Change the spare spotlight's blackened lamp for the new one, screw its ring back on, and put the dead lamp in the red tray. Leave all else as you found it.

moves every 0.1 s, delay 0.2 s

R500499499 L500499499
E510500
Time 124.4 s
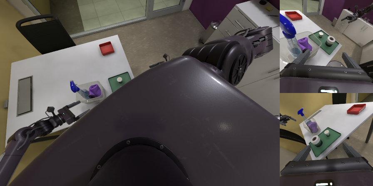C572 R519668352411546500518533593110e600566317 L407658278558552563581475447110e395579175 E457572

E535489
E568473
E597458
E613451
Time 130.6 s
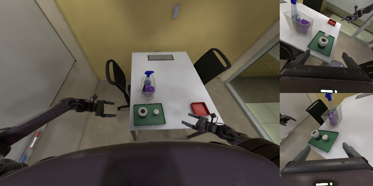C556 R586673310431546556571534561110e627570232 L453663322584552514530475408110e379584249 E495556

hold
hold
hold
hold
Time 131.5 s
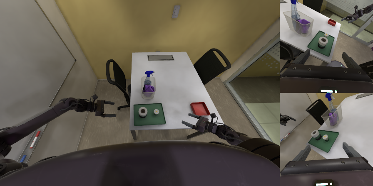C556 R586672311431546556571534561110e628570233 L453663323584552514530475408110e380584250 E495556

R500510499e500512500 L500511499e501513501
R500517499e500519501 L500518499e501519501
R499523499e499525500 L499523499e502522502
R499524500e498526500 L499525499e502523503
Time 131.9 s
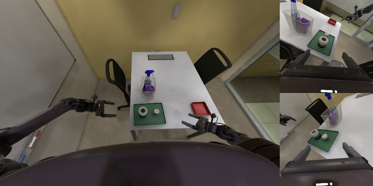C556 R587673310431546556571534561110e628571232 L454663323584552514530475408110e380584250 E495556

R500522499e499523500 L500522499e501521502
R500519499e500520501 L500518499e500520501
R500519498e500520501 L499519499e500520501
R500519498e500520500 L499520499e501521501
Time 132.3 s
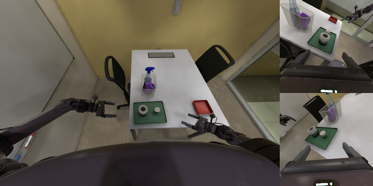C556 R586674311431546556571534561110e628572232 L454664323585552513530475408110e380584250 E495556

R500518499e500520500 L499518499e501520501
R499517500e500519501 L500517499e500519501
R499517500e501518501 L500517499e500519500
R500513499e502514501 L499513499e499518499
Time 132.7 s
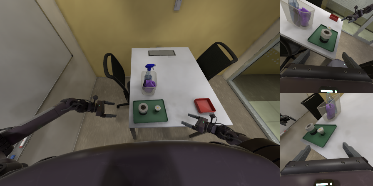C556 R586674311431546556571534561110e628572232 L454664323584552514530475408110e380584250 E495556

R500506499e502507501 L499506499e499510499
hold
hold
hold
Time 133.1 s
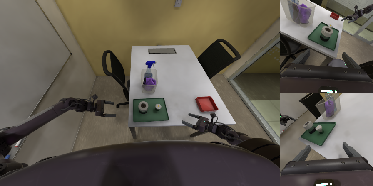C556 R587672311431546556571534561110e628570233 L453662323584552514530475408110e380584250 E495556

hold
R489496502488507505500 L505502498501498501500
R478492506474515510500 L511504496502496501500
R470490508465522513500 L516505495504494501500
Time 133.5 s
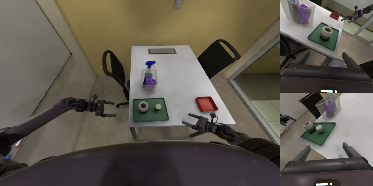C556 R586673311431547555572536559110e628570233 L454663323584552514530476408110e380584250 E495556

R466489510461527515497 L519506495505492502500
R465488510461530515500 L521507495505491502500
R465487509462532514496 L523506495505490501500
R466488509463535513500 L524506494505490501500
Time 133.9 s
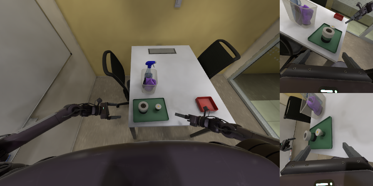C556 R571668316440564548570571494110e630565235 L463666321580553527541483411110e380586244 E495556

R466488510464537511500 L523507494506491501500
R466490510465538510500 L523507494506491500500
R466492510467540509500 L524507495505491500497
R466493509469542508500 L524507496505491500500
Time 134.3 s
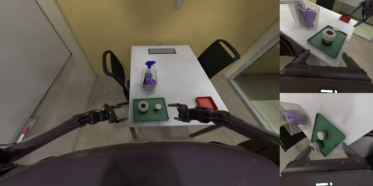C556 R556663320452579539535558426106e627575237 L473669319575551542554490417110e382591239 E495556

R467494509471543507497 L523508497505491500500
R468497510474542505500 L522509498505493499500
R469498509476541503496 L521509500505494499500
R470499508479540502500 L518509501504495500500
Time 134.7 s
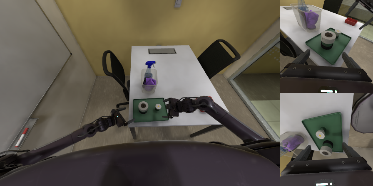C556 R541661325465589528473519406106e613598248 L484672318569547555564496423107e388600236 E495556

R473500508482537500500 L515508501503496500500
R474501507483536500500e472502552 L513508502502497499500
R474502506485537499500e488479562 L512508503502498499500
R476504506486538497500e489467565 L511507504502498500500
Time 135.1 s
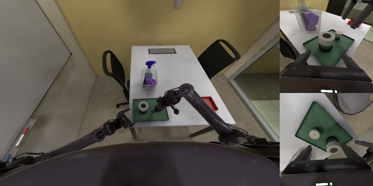C556 R529661328476595519430497429102e599608261 L490676319566544561569499427107e394605235 E495556

R475504507486540497500e479464562 L510506504
R473505508487543496497e467465557 L508507505501499500500
R474505507489541494500e461470548 L507507505
R478505506492535494500e462476535 L506505503
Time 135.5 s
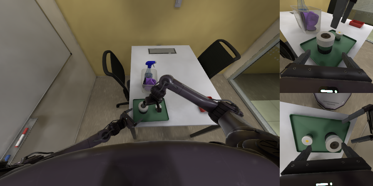C556 R518663331488599509402490482102e592596287 L495679321564543564570500429107e399610235 E495556

R483503504495526496500e470483522 L504503502
R489502502497517497500e479490513 L503502501
R495501500499509498500e488496506
R499500499500503500500e495498502
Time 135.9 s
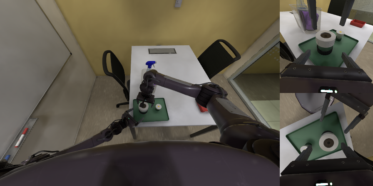C556 R510665334499600501404499529099e577586303 L497682323564542564571500429107e403612237 E495556

hold
hold
hold
R500499499500500500500
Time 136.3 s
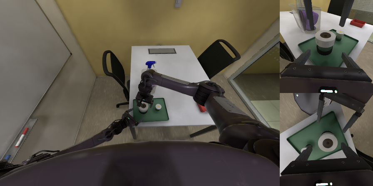C556 R509666334500600500406500534099e574584305 L498682323564542564571500429107e403612237 E495556

hold
hold
L501499499
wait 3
R499505501e497497503 L507504509
R498511503e494496504 L513509519
R499515504e493499502 L517511523
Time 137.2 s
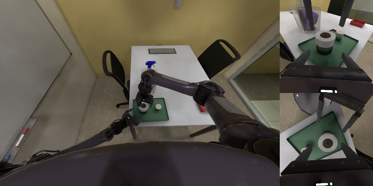C556 R508667334500600500406500534099e574584305 L499683325564542564571500429107e405613238 E495556

R499518502e494503500 L518511522
R500517500 L517511518
R500514499 L515509514
R500509499 L511506510
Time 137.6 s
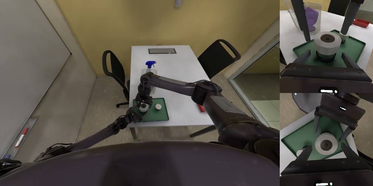C556 R508673335500600500406500534099e572584305 L505687333564542564571500429107e413616244 E495556

R500505499 L507504506
R500502499 L503502503
hold
hold
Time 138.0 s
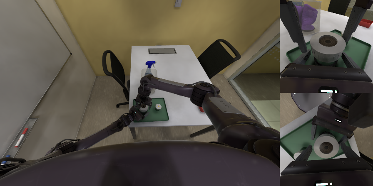C556 R507677336500600500406500534099e571586305 L510690337564542564571500429107e419618248 E495556

R501499499500500500466 L500499499500500500460
L500499499500500500460
L500499499500500500460
L500499499500500500465
hold
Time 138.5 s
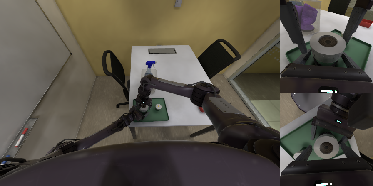C556 R508677336500600500406500534099e571586305 L510690338564542564571500429093e420618249 E495556

hold
hold
hold
hold
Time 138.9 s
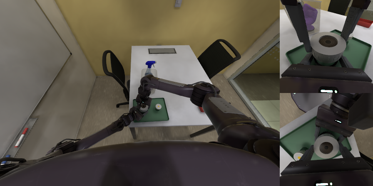C556 R508677335500600500406500534081e571586304 L510690337564542564571500429079e420618248 E495556

hold
hold
R500499498
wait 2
R500498497500477500500
R500498497500454500500
R500498498500446500500
R500498498500445500500e496485508
R500498498500445500500
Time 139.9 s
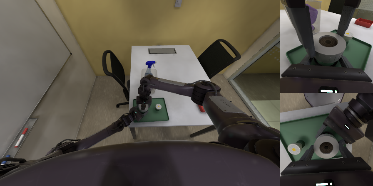C556 R508677335500600500402500481081e571583306 L510690337564542564571500429079e420618248 E495556

R500498498500445500500
R500498498500446500500
R500498498500446500500e494485507
R500498498500446500500
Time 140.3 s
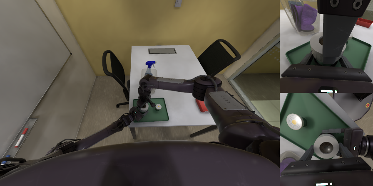C556 R508677335500600500447500415081e570577309 L510690337564542564571500429079e420618248 E495556

R500498498500446500500
R500498498500446500500
R500498498500446500500e489483507
R500498498500446500500
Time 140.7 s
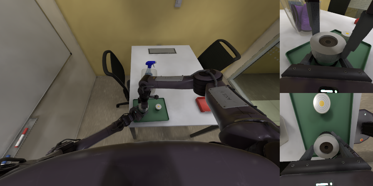C556 R508677335500600500526500404081e568571311 L510690337564542564571500429079e420618248 E495556

R500498498500446500500
R500498498500446500500
R500498498500446500500
R500498498500446500500e487483504
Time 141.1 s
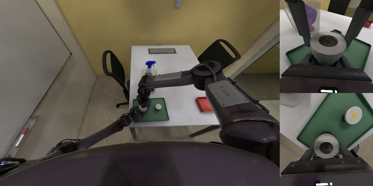C556 R508677335500600500589500453081e564564313 L510690337564542564571500429079e420618248 E495556

R500498498500446500500
R500498498500446500500e490489502
R500498498500446500500e498498500
R500498498500446500500e500505500
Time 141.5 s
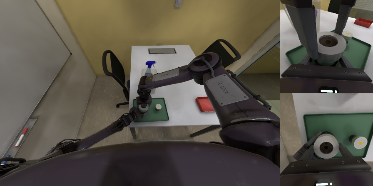C556 R508677335500600500597500523081e560558315 L510690337564542564570500429079e420618248 E495556

R500498498500446500500e500504500
R500498498500446500500e499501500
R500498498500446500500e498498500
R500498498500446500500e498499500
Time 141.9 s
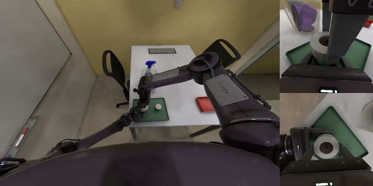C556 R508677335500600500540500592081e560558315 L510690337564542564570500429079e420618248 E495556

R500498498500446500500e499500500
R500498498500446500500e496499501
R500498498500446500500
R500498498500446500500
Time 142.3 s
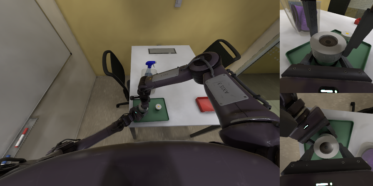C556 R508677335500600500460500592081e560557315 L510690337564542564570500429079e420618248 E495556

R500498498500448500500
R500498498500455500500
R500499498500465500512
R500499498500481500500
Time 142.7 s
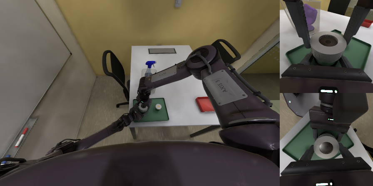C556 R508677335500600500408500539081e554551315 L510690337564542564570501429079e420618248 E495556

R500499498500494500500
hold
hold
hold
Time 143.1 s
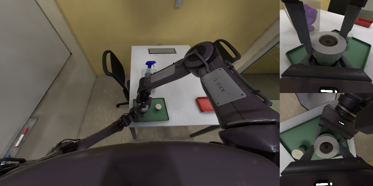C556 R508677335500600500402500522089e553549315 L510690337564542564571500429079e420618248 E495556

R500499500500500500500
hold
hold
hold
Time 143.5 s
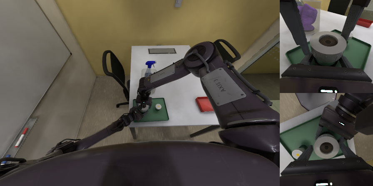C556 R508676335500600500402500522093e553549315 L510690337564542564571500429079e420618249 E495556

R500499499500523500500
R500499499500546500500
R501499500500553500500
R501499499500554500500
R500500499500554500500
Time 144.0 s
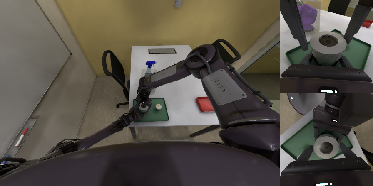C556 R508676335500600500421500562093e557554315 L510690337564542564571500429079e420618249 E495556

R500500499500553500500
R500499499501554500500
R500499499501554500500
R500500499500553500500
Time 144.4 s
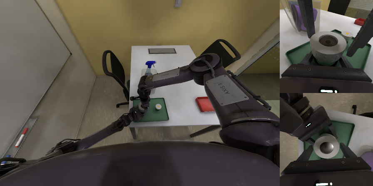C556 R508676335500600500491500600093e563561314 L510690337564542564570500429079e420618248 E495556

R500500499500554500500
R499499499500554500500
R497499499500554500500
R498499499500554500500e502512496
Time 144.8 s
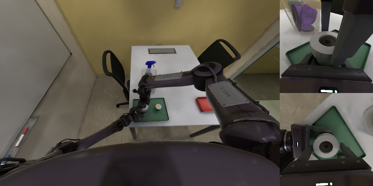C556 R508676335500600500567500574093e567569312 L509690337565542564570500429079e419618249 E495556

R498499499501554501500
R499500499501554500500
R501500499500554500500
R500499499500554500500
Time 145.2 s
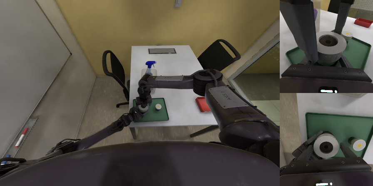C556 R508676335500600500600500502093e569575310 L510690337564542564570500429079e420618249 E495556

R500499499500554500500
R500500499500554500500
R500500499500553500500
R500499499500554500500
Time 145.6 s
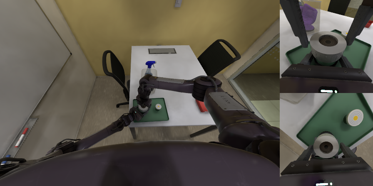C556 R508676335500600500569500428093e570581307 L510690337564542564571500429079e420618249 E495556

R501499499500554500500e499510495
R500499499500554500500
R500499499500553500500e498503499
R500500498500553500500e498499501
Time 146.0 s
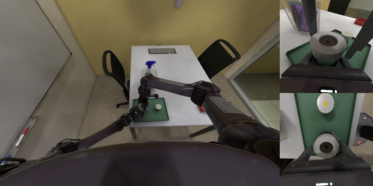C556 R508677335500600500494500400093e571586304 L510690337564542564571500429079e420618249 E495556

R499499500500554500500e498499501
R498499499500554500500e497499501
R498499499500554500500e498500501
R498499499500554501500
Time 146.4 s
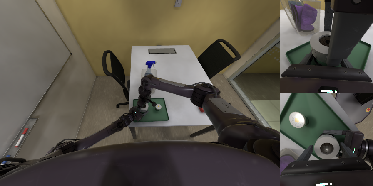C556 R508677335500600500423500436092e571586304 L509690338564542564570500429079e419618249 E495556

R500500498500553500500
R501500499500545500500
R500499499500534500500
R501499499500519500500
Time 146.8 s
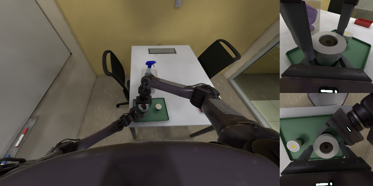C556 R508676335500600500401500510093e571590302 L510690337564542564571500429079e420618249 E495556

hold
R500499499501501500500
R500499499501500500472
hold
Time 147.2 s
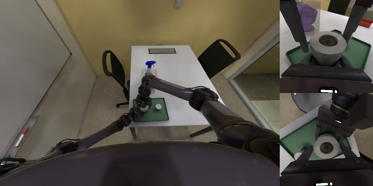C556 R508676335500600500406500534093e571591302 L510690337564542564571500429079e420618249 E495556

hold
hold
hold
hold
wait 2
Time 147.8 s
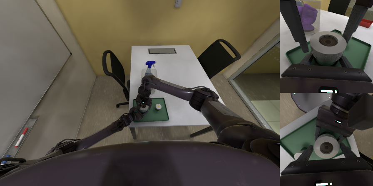C556 R508676335500600500406500534086e571591301 L510690337564542564571500429079e420618249 E495556

hold
hold
R501499499500477500500e498492505
R501499499500454500500
R501499499500447500500
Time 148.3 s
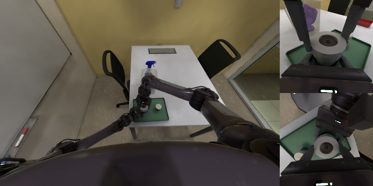C556 R508676335500600500406500534080e571591301 L510690337564542564571500429079e420618249 E495556

R500499499500446499500
R500499499500445499500
R500499499500446500500e496486509
R500499499500446500500
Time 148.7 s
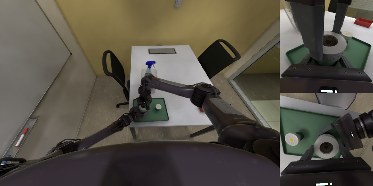C556 R508677335500600500408500460080e571586304 L510690338564542564571500429079e420618249 E495556

R500499499500446500500
R500499499500446500500
R499499498500445500500
R499499498500445500500e494485507
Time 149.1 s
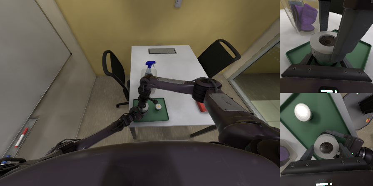C556 R508676335500600500477500403080e570579308 L510690337564542564571500429079e420618249 E495556

R499499498500446500500
R499499498500446500500
R499499498500446500500
R500499498500445500500e492484506
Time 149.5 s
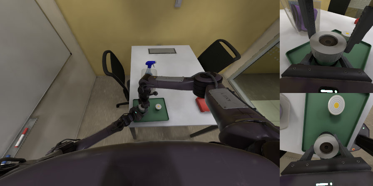C556 R508676336500600500556500417080e568573311 L510690337564542564571500429079e420618248 E495556

R500499497500445500500
R500499497500446500500
R500499497500446500500
R500499497499445500500e489483504
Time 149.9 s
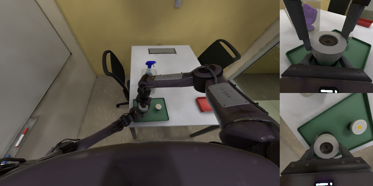C556 R508676336500600501599500485080e566566313 L510690337564542564570500429079e420618248 E495556

R500498497499446500500
R500498497500446500500
R501497497500446500500
R501497498499445500500e494492501
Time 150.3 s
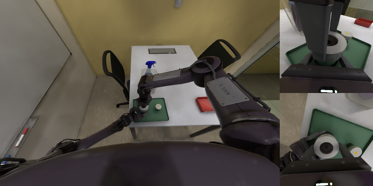C556 R508676335500600500578500563080e561559314 L510690337564542564570500429079e420618248 E495556

R500496498499445500500e499499500
R500496498500446500500e500500500
R500496498500446500500e500499500
R500496498500446500500e496496501
